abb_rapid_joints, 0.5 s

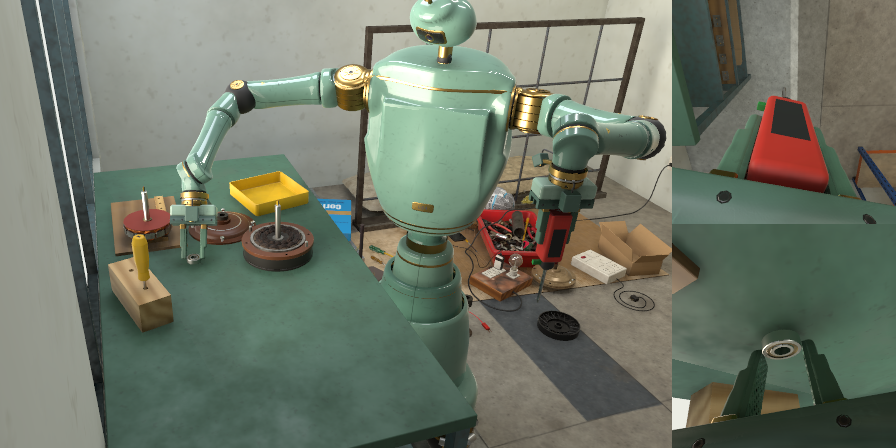R joints 72 78 -89 83 115 -38 -19, 526 -499 26, 53 22 -82, -38 93 0, 34. L joints 106 52 -85 89 140 -126 106, 519 320 244, 1 0 -100, -40 92 0, 42. Torso joints 330. Base. Camera 1699 233 842, -84 -26 -47, -31 95 4
T_ROB_R: MoveAbsJ [71.7,77.6,-89.3,82.7,114.9,-37.8,-19.0], vmax, fine, tool0;
T_ROB_R: g_MoveTo 33.7;
T_ROB_L: MoveAbsJ [105.8,52.1,-85.5,89.4,139.5,-126.1,106.2], vmax, fine, tool0;
T_ROB_L: g_MoveTo 41.9;
Set_torso [330.1];
Set_base [0.0,0.0,0.0];

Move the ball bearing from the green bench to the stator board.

T_ROB_R: MoveAbsJ [74.6,89.0,-84.7,86.6,124.4,-48.7,-23.8], vmax, fine, tool0;
T_ROB_R: g_MoveTo 26.8;
T_ROB_L: MoveAbsJ [105.9,52.1,-85.5,89.4,139.7,-126.2,106.3], vmax, fine, tool0;
T_ROB_L: g_MoveTo 31.6;
